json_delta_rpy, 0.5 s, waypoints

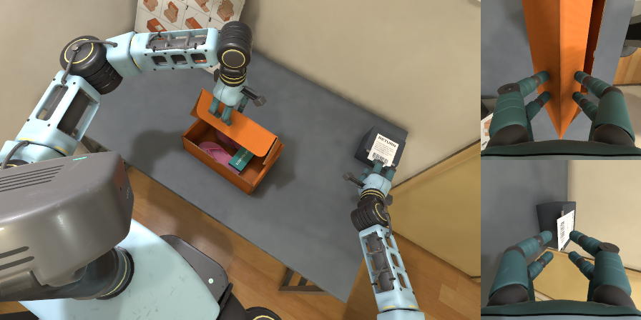R 642 -385 862, 91 -2 -41, 41 -2 91, 24, tips 19 -20 131, 19 20 131, -19 20 131, -19 -20 131. L 494 63 973, 3 0 -100, -100 9 -3, 35, tips 19 27 131, 19 -24 131, -19 -24 131, -19 26 131. Base. Camera 107 -132 1564, 42 14 -90, 51 -85 11

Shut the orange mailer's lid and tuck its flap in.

{"right": {"position": {"x": 6.3, "y": -6.0, "z": -3.9}, "rotation": {"roll": -0.4, "pitch": -2.1, "yaw": 0.0}, "grip": 0.22, "thumb": {"thumb_x": 0.0, "thumb_y": 0.3, "thumb_z": -0.6}, "index": {"index_x": 0.0, "index_y": -0.1, "index_z": 0.0}, "middle": {"middle_x": 0.0, "middle_y": 0.5, "middle_z": -0.3}, "ring": {"ring_x": 0.0, "ring_y": -0.1, "ring_z": 0.0}}, "left": {"position": {"x": 0.2, "y": 1.1, "z": -2.5}, "rotation": {"roll": 0.1, "pitch": -0.3, "yaw": 0.3}, "grip": 0.32, "thumb": {"thumb_x": 0.0, "thumb_y": 0.3, "thumb_z": -0.4}, "index": {"index_x": 0.0, "index_y": -0.9, "index_z": -0.1}, "middle": {"middle_x": 0.0, "middle_y": -0.7, "middle_z": -0.5}, "ring": {"ring_x": 0.0, "ring_y": -1.5, "ring_z": 0.2}}}
